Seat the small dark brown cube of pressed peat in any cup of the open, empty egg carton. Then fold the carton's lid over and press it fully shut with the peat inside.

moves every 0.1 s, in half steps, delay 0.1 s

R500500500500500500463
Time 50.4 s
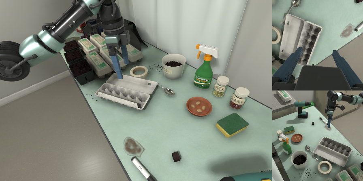C544 R478583360500600500479500402080e413544329

R509504486500498497500
R521508467500494494500
R537514440500488492500
R553522416500484486500
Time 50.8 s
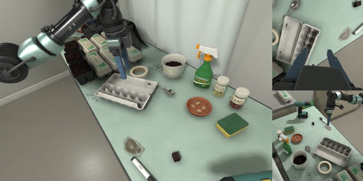C544 R480584356502600500481500402050e413544328

R560526404500484483500
R562524403500482483500
R562524403499482482500
R560524404498482483500
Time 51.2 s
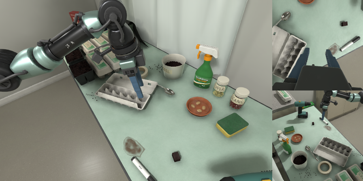C544 R494590333515599502496502400043e412545322

R560524404498482483500
R563524404499482482500
R557522412500484483500
R549518423500486486500
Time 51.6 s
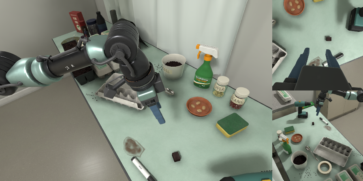C544 R507596312527596504510501401043e415545317

R538514442500490489500
R528510457500492492500
R518506475
hold
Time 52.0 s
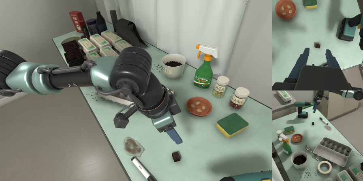C544 R515599300533594507518501402043e421543314

R501498499499500499500
hold
hold
R500506500
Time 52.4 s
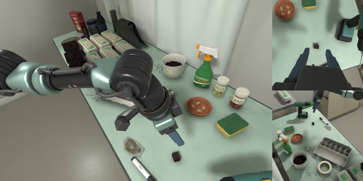C544 R515598299534594506518500402043e421543314

R500518500e500516503
R500532500e500534503
R500542500e500542503
R501552501e499542501
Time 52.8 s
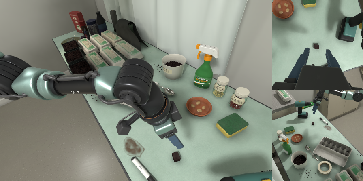C544 R515604299534594506518500402043e421546314

R501548501e499542499
R500542500e499542499
R500540500e499542501
R500540500e499542501
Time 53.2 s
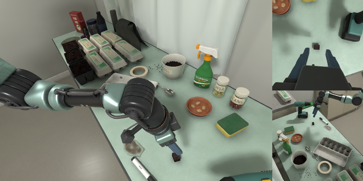C544 R515615299534594506518500402043e421556314

R500540500e499542501
R500536500e500542500
R500526500e500538500
hold
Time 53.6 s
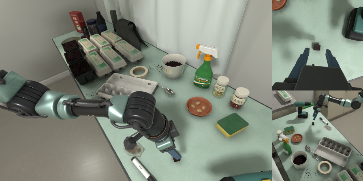C544 R515623299534594506518500402043e421565314

hold
hold
hold
hold
R501518501
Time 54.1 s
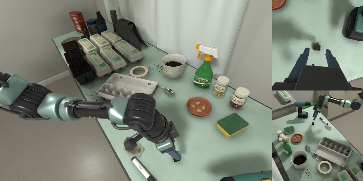C544 R515623299534594506518500402043e421568314

R504534502
R507548502500498500500
R508554503
R507546504
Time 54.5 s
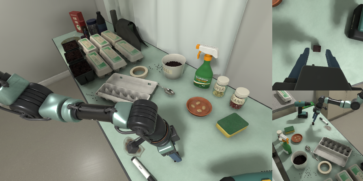C544 R516630300533594507519500402043e422567314

R506534503
R504526502
R503522500500500500493
R503512500
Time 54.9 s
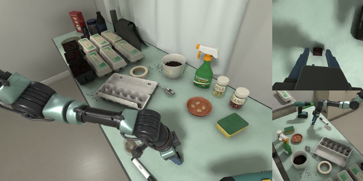C544 R518639300533594507519500402043e424566314

R500504500500500500493
R500500500
R500500500500500500493
hold
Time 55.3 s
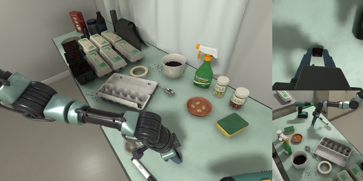C544 R518640300533594507519500402029e425566314

R500500500500500500493
hold
hold
hold
R497480500
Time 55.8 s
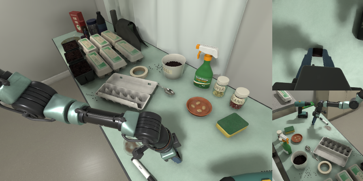C544 R518640300533594507519500402025e425566314

R494456500500498500500
R489426503500492500500
R481408509500486500500
R469426546500476500500
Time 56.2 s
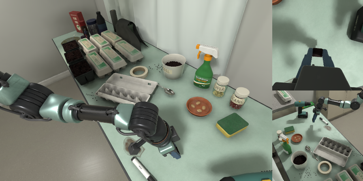C544 R517631300534594507521500402025e422567314

R455460587500468500500
R449482606500466500500
R449490612501468501500
R449494612501468501500
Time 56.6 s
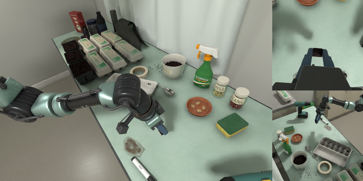C544 R507619319531594515544499410025e413571315

R451494611501468501500
R449494612501468501500
R449494612500468500500
R451492611500468500500
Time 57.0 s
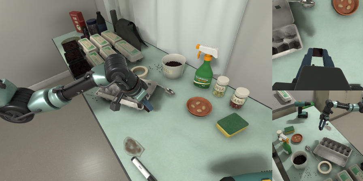C544 R497618341527594521563500422025e406572317

R451494611501468501500
R451494611501468501500
R454500602500470500500
R469522571500476500500
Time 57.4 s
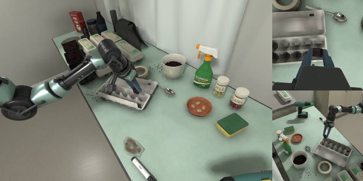C544 R484616369520594528582500442025e405573320

R485542536501482501500
R495542513503488500500
R499532501501494499500
R499518499
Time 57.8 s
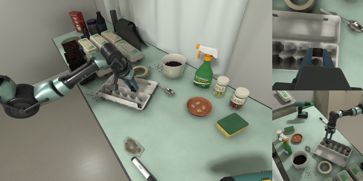C544 R481624377516594530588500453025e405572321

hold
hold
hold
R500512497
R499524499500498500500
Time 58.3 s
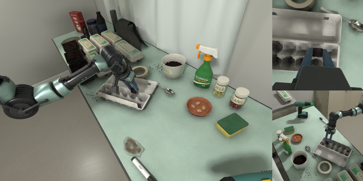C544 R481626377516594530588500453025e405572321

R500528500
R500526500
R501524499
R499524499
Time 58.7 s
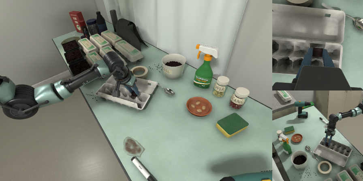C544 R481632376516594531589500454025e405572321

R500520500
R500516500500500500514
R500508500500500500507
R500502500
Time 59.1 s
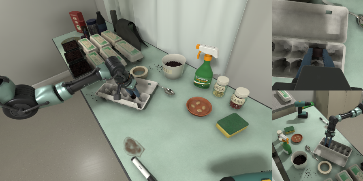C544 R481636376516594531589500454026e405572321

hold
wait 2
R500486500
R500470500500502500500
R500452500501512501500
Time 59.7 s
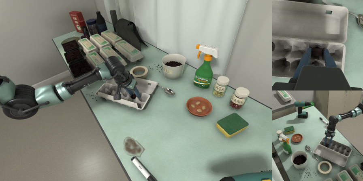C544 R481636376516594531589500454032e405572321

R500440503504526502500
R505450511504538502500
R511470520506548503493
R518488530507554502500
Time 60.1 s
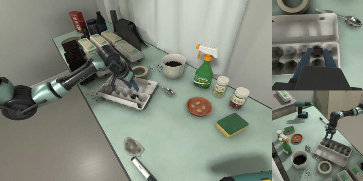C544 R482624377521593529579502438032e404573321

R520500536507554502493
R520504539508554503500
R520504539508554503500e515490533
R520502539507554502500
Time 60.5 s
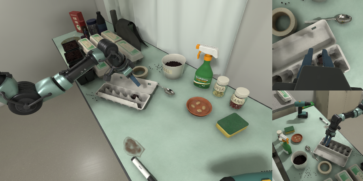C544 R486622385530592524547507412023e406572325

R519504540507552502500
R522504537508554503500
R520504536508554503500
R519506537507554502500
